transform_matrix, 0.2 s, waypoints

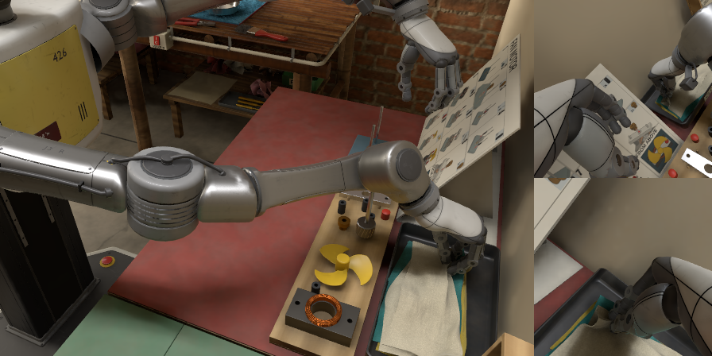R 871 95 45, 13 5 -99, 99 10 13, 0, tips 17 42 136, 26 53 135, 6 57 137, -11 51 132. L 747 286 232, 1 -7 -100, -91 42 -4, 39, tips 14 -23 134, 25 -79 136, 7 -79 135, -11 -80 132. Base. Camera 785 -551 677, -30 72 -63, 92 39 1
right matrix: -0.110 0.986 0.128 0.871 0.993 0.105 0.051 0.095 0.036 0.133 -0.990 0.045; gripper: 0.000; thumb: 0.017 0.042 0.136; index: 0.026 0.053 0.135; middle: 0.006 0.057 0.137; ring: -0.011 0.051 0.132
left matrix: -0.419 -0.908 0.013 0.747 -0.906 0.417 -0.066 0.286 0.054 -0.039 -0.998 0.232; gripper: 0.039; thumb: 0.014 -0.023 0.134; index: 0.025 -0.079 0.136; middle: 0.007 -0.079 0.135; ring: -0.011 -0.080 0.132
base: 0.000 0.000 0.000

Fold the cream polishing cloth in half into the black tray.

right matrix: -0.110 0.988 0.111 0.880 0.993 0.106 0.045 0.096 0.033 0.115 -0.993 0.045; thumb: 0.021 0.071 0.125; index: 0.022 0.040 0.130; middle: 0.006 0.048 0.132; ring: -0.012 0.051 0.132
left matrix: -0.419 -0.908 0.013 0.747 -0.906 0.417 -0.066 0.286 0.055 -0.039 -0.998 0.232
